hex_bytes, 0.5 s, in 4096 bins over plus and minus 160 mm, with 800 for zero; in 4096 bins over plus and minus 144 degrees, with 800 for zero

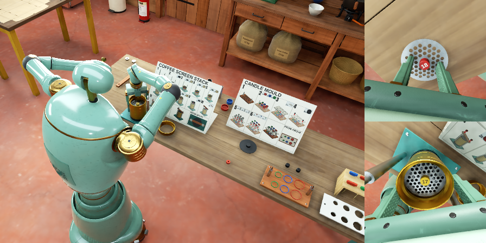R -180 1152 1199, 1 100 0, 96 -1 28, 98. L -490 1273 1375, 1 100 1, 30 1 -95, 44. Base. Camera 1290, 5 74 67, 100 -7 0

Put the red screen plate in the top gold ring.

8077FB80A8008008000008027F9806800800800FF8800800800
